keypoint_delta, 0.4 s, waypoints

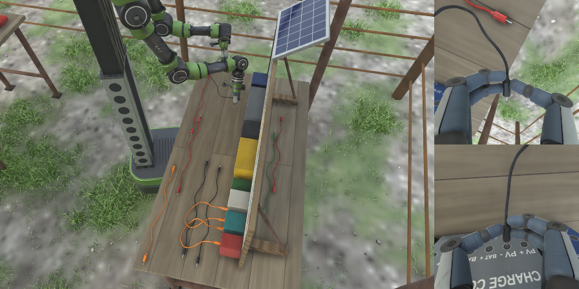R 114 1320 1199, 2 99 11, 16 -11 98, 6, tips 0 -13 127, 12 9 130, -12 11 131. L 47 1307 1533, 4 99 -11, -13 12 98, 6, tips 0 13 127, 12 -9 130, -12 -11 130. Base. Camera 2248, 0 83 56, 100 0 0

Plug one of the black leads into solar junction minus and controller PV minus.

R515526500501499503498501492t500507496i500494497m500492496 L511499493495500497486502508t500493497i500507496m500507496 B500500500
